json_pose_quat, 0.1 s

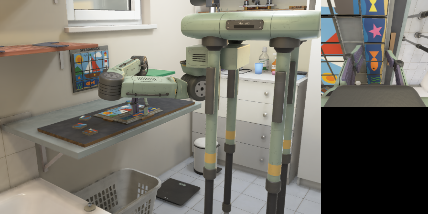R 555 -80 46, -1 0 -100, -99 17 1, 60. Base. Camera -276 1239 490, 46 -85 -26, -88 -47 -2
{"arm": {"position": [0.555, -0.080, 0.046], "rotation": [0.001, 0.643, -0.765, -0.004], "gripper": 0.060}, "base": [0.000, 0.000, 0.000]}

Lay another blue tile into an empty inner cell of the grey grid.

{"arm": {"position": [0.555, -0.080, 0.055]}}
